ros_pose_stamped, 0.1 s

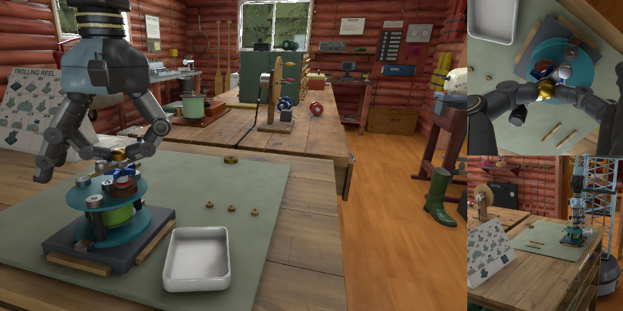R 818 19 1060, 0 0 -100, 89 46 0, 16, tips 0 -20 157, 30 100 175, 0 20 159, -30 100 175. Camera 550 377 1223, 21 -91 -35, -97 -23 1
pose: {position: {x: 0.8178, y: 0.0186, z: 1.0601}, orientation: {x: 0.521, y: 0.854, z: 0.000, w: 0.002}}
gripper: {position: 0.0162}
thumb: {thumb_x: 0.0000, thumb_y: -0.0197, thumb_z: 0.1571}
index: {index_x: 0.0303, index_y: 0.0998, index_z: 0.1746}
middle: {middle_x: 0.0000, middle_y: 0.0198, middle_z: 0.1589}
ring: {ring_x: -0.0303, ring_y: 0.0996, ring_z: 0.1748}

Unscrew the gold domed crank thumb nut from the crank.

pose: {position: {x: 0.8165, y: 0.0226, z: 1.0599}, orientation: {x: 0.311, y: 0.950, z: 0.000, w: 0.002}}
gripper: {position: 0.0013}
thumb: {thumb_x: 0.0000, thumb_y: -0.0137, thumb_z: 0.1537}
index: {index_x: 0.0303, index_y: 0.0995, index_z: 0.1748}
middle: {middle_x: 0.0000, middle_y: 0.0096, middle_z: 0.1538}
ring: {ring_x: -0.0303, ring_y: 0.0993, ring_z: 0.1750}
